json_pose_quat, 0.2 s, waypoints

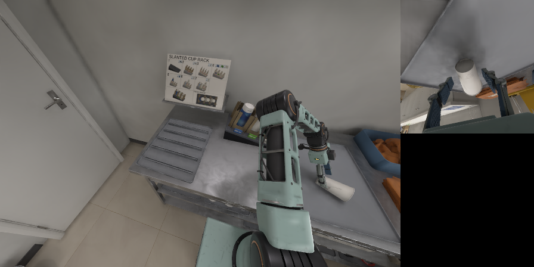R 465 -359 927, -29 -55 -78, 88 -47 0, 83. Base. Head 17 47. Camera -3 159 1570, 65 20 -73, 29 -96 0
{"arm": {"position": [0.465, -0.359, 0.927], "rotation": [0.171, 0.809, 0.485, -0.285], "gripper": 0.083}, "base": [0.000, 0.000, 0.000], "head": [0.297, 0.819]}

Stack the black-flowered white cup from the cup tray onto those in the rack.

{"arm": {"position": [0.471, -0.348, 0.904], "rotation": [0.213, 0.782, 0.468, -0.353]}}
